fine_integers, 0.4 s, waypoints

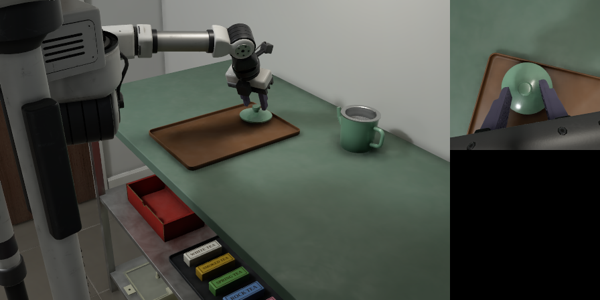R 833 206 53, 42 15 -89, 33 -94 0, 42. Base. Camera -69 -677 628, 58 65 -50, 75 -66 1
83290,20557,5304,-29415,-4977,-6975,4249,0,0,0

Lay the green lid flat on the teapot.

83756,20730,4264,-29409,-4974,-6992,4249,1,0,1
